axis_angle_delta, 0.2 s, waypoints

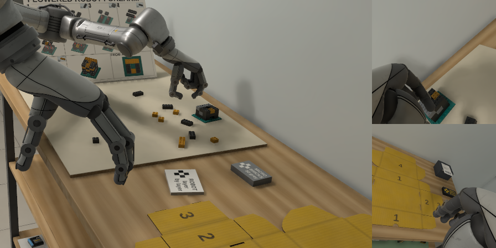R 492 -400 280, 0 0 -100, 100 0 0, 104, tips 9 -10 133, 25 112 135, 7 113 135, -11 113 131. L 640 423 78, 6 -5 -100, -96 -29 -4, 13, tips 16 -30 122, 18 -72 123, 7 -47 80, -11 -43 71. Base. Camera 619 -997 598, 2 92 -39, 100 2 8

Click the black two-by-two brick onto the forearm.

right position: 0.0 0.0 0.0
left position: -2.2 -2.0 0.0; rotation: -0.02 0.02 -1.00 17.5; gripper: 1.1; thumb: 0.0 0.0 0.0; index: 0.0 0.0 0.0; middle: -0.1 0.0 0.0; ring: 0.0 0.0 0.0
